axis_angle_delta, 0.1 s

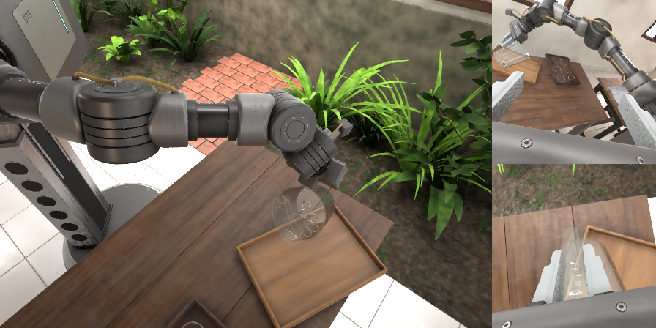R 748 -355 202, 34 39 -86, 76 -65 1, 22. L 387 51 566, 19 -94 -29, -92 -28 29, 110. Camera 555 -786 768, 3 65 -76, 100 -8 -3

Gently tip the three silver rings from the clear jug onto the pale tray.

right position: 2.2 -3.6 0.1; rotation: 0.62 -0.60 -0.50 15.1; gripper: 0.0
left position: 0.0 0.1 0.0
